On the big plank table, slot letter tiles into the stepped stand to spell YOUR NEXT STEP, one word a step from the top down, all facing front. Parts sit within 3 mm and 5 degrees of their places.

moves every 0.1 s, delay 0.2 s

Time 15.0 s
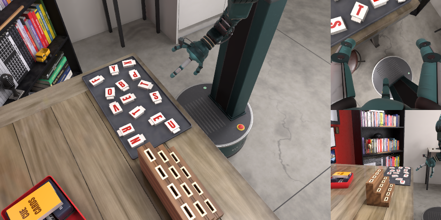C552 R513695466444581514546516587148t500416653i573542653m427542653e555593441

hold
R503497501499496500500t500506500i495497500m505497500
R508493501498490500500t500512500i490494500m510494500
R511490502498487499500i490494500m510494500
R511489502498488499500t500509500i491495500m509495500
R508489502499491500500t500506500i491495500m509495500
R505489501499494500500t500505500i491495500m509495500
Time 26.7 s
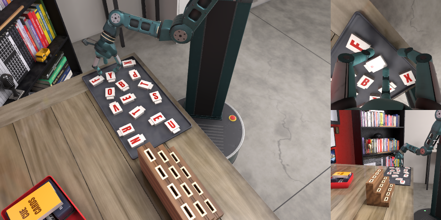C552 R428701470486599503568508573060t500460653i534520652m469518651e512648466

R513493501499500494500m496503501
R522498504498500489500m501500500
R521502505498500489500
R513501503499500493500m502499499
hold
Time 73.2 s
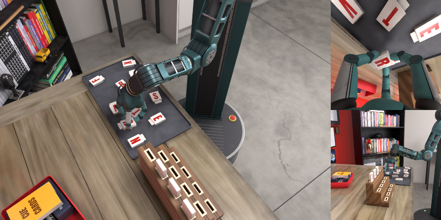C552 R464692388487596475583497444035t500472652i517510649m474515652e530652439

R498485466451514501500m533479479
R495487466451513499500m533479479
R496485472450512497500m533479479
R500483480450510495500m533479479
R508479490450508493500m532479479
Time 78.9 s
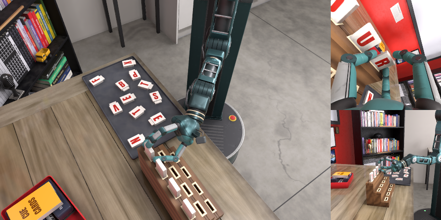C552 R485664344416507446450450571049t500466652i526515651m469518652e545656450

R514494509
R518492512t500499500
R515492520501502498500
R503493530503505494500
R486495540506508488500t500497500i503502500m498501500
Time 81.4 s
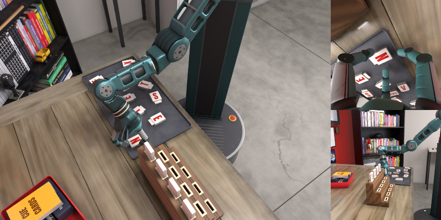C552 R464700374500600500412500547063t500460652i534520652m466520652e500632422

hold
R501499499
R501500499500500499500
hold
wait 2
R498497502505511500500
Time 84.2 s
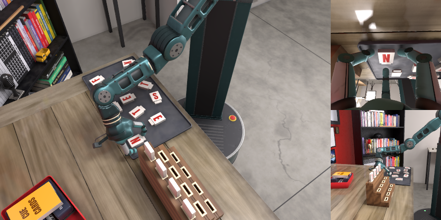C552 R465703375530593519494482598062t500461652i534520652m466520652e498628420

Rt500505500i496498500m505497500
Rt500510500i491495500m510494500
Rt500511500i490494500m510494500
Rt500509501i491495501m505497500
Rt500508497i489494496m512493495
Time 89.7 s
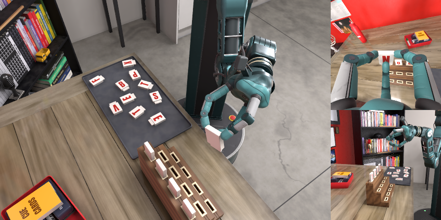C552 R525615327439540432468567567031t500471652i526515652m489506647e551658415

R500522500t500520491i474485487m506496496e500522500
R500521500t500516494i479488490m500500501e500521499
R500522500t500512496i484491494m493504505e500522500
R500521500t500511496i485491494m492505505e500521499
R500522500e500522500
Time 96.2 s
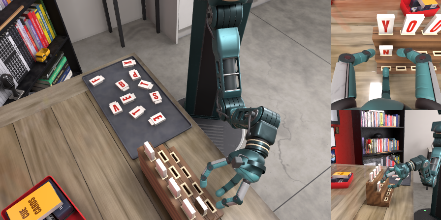C552 R529672314434562458480540590058t500462652i533519652m468518653e557690401

R501498500
R501493500e500494500
R500487500e500487500
R500480500e500480500
R500475500e500477499
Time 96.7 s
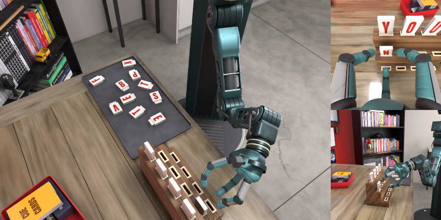C552 R530671314434562458480540590058t500462652i533519652m468518653e557689400

R500472500e500475497
R500475500e500477498
R500479500e500479500
R500480500e500479501
R500479500e500478501
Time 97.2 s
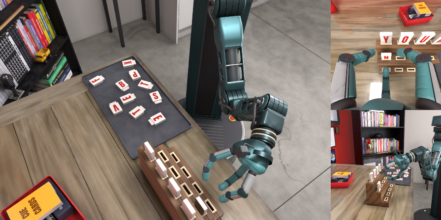C552 R529658314434562458480540589058t500462652i533519652m468518653e557678399

R500477500e500477500
R500477500e500477500
R500478500e500478500
R500479500e500479501
R500479500e500479501
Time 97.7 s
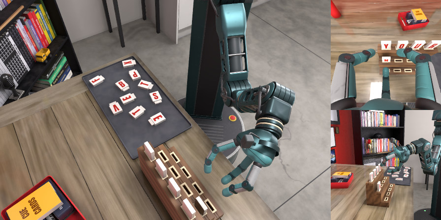C552 R529646314434562458480540590058t500462652i533519652m468518653e557664399

R500478500e500478500
R500479501e500479500
R500480500e500480501
R500484500e499481503
R500490500e499487503
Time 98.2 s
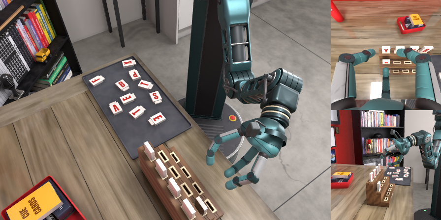C552 R529636314434562458480540590058t500462652i533519652m468518653e557655399

hold
hold
hold
hold
hold
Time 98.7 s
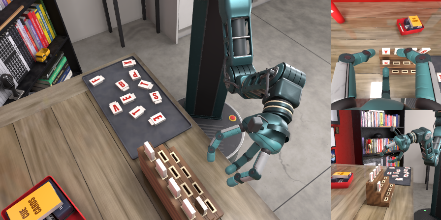C552 R529633314434562458480540590058t500462652i533519652m468518653e557650401

R493508512503497501500t500498500i502501500m498501500
R485518525507494502500
R478529539510490503500m498501500
R474533547512487503500
R472536552514486504500
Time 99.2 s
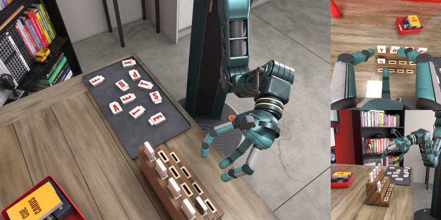C552 R526637320435563458474534590061t500461652i534520652m467519653e555653404

R471535553515487504500
R471535553515487504500
R472535553515487504500
R474536554514487504500
R476537554514487504500
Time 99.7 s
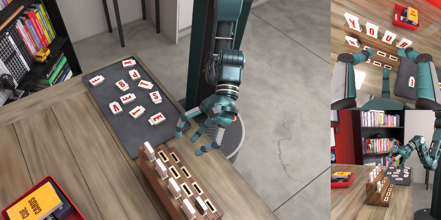C552 R512655347441569459451510586062t500461652i534520652m466520653e544666426

R477537555513487503500
R477536555513487503500
R476534555512487504500
R475533555512487504500
R475532555513488504500
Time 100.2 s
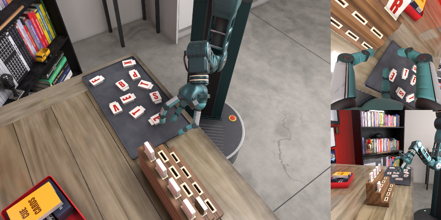C552 R501674375446575462432488572062t500461652i535520652m466520653e544672451

R476531552513489503500
R482529542511491502500
R487527530508494502500
R493525516505497501500
R497523506
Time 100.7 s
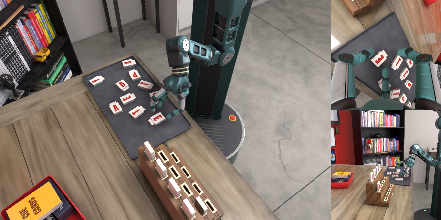C552 R490690400450579465420472553062t500461652i535520652m466520653e552672461

R500515501
R500506500
hold
hold
hold
R499503499
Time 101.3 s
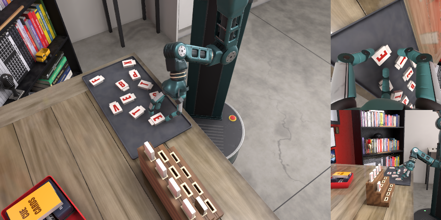C552 R489698403450580467419470551062t500461652i535520652m466520653e556672463

R499506498500499501500
R499511498
R500513500
R500511500
R500507500
R500504500
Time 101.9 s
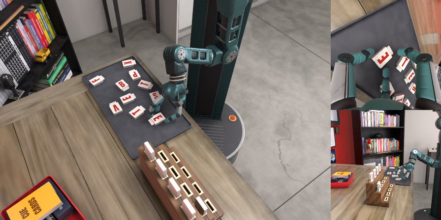C552 R489701402449580467419470550062t500461652i535520652m466520653e557672463

Rt500499501
hold
Rt500501501i498499500m502499500
Rt500507500i493496500m507496500
Rt500511500i490494500m510494500
Rt500511500i490494500m510494500
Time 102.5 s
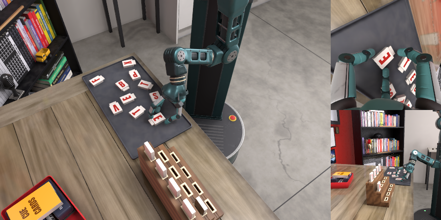C552 R489703402449579466419470551057t500464652i533519652m468518652e557672463

Rt500504499i494496498m506496498
Rt500513494i484490492m518489491
Rt500523489i474485484m530483482
R500501500501500500500t500526488i474485484m532482480
R500499500t500528487i482490489m533481480
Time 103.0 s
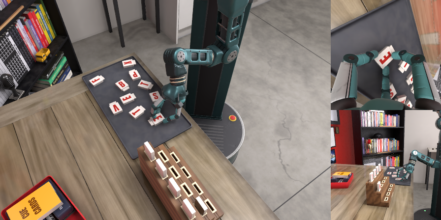C552 R489703402449580467419470551036t500471652i517510648m474515652e557672463

R500494500i494497498
R500487500i501500503m533481480
R500480500
R500477500t500524489i504502503m530482483
R499484500t500518493i509505506m523487489
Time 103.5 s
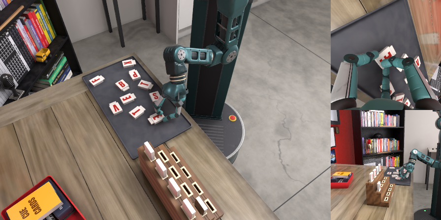C552 R489700402449580467419469550024t500472651i498499638m475515651e556672463

Rt500512497i515509509m515491495
R500499500t500513496i511507507m517490494
Rt500517494i503501501m521488491
R499499498t500515495i499499499m520489492
R494496486502496504500t500512495i501501500m516491493
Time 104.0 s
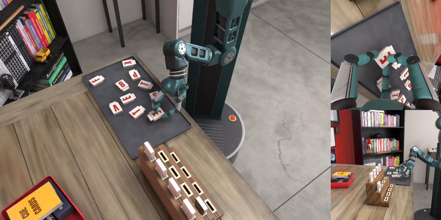C552 R489695402449580467419469550031t500471652i511506647m474515652e554672461

R488491472506491510500t500512496i503502502m516491494
R483485457511485518500m515491494
R481482450515481524500t500513495i501500500m517490493
R487482454519477530500t500516493i496498497m521488490
R496485465522475532500t500519492i493496495m524486488
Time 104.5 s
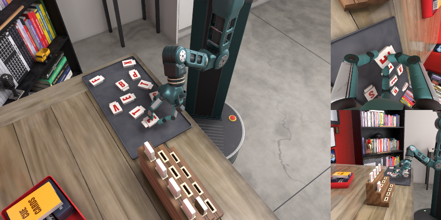C552 R482689387438572468421446529032t500471652i512507647m474515652e543672452

R506487478524474533500t500521491i491495494m527484486
R513488487524474533500t500524489i490494493m531482482
R520486493524474533500t500527487i490494494m534481479
R524482495524474533500t500524489i497498499m530483483
R527478494525474533500i501501502
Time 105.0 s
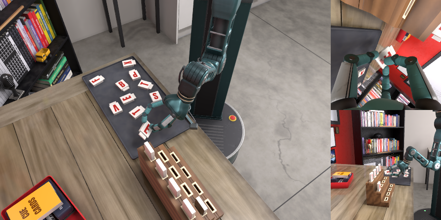C552 R483682376422548461458412476023t500472652i502501640m475515652e543672446

R528476491527474532500t500521491i505503504m527484485
R530476483529476530500t500520491i505503503m527485486
R531478474531478529500i503502502
R532483461534479526500m526485487
R531489452538481524500t500521491m527485486
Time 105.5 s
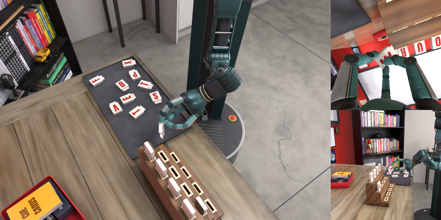C552 R498671369423528442526431432024t500472652i503502642m475515652e548672450

R528494443540483520500i499499499m528484485
R525497438542485517500
R519498437542486514500t500516494i505503503m521488490
R513500441541487511500t500513496i509505505m517490493
R506504453535489508500t500515495i506503504m520489491
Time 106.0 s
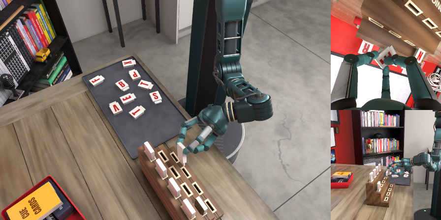C552 R512667342430543443563502423024t500472652i503502642m475515652e553666426

R502509466527492505500t500518493i499499500m523487489
R499517483515495502500t500521491i493496496m526485487
R499521494t500523490i491495494m528484485
R500516501t500522490i495497496
R500506501t500516494i505503503m520488491
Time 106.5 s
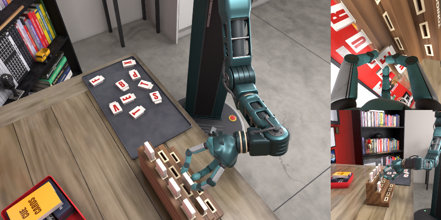C552 R515672324432560458571541443026t500471652i505503644m475515652e557652403

Rt500509497i514508508m512493496
Ri514508508m511494496
Ri509505504m512493495
R500503501501499499500i502501501m513493495
R501506501t500511496i498499499m515492494
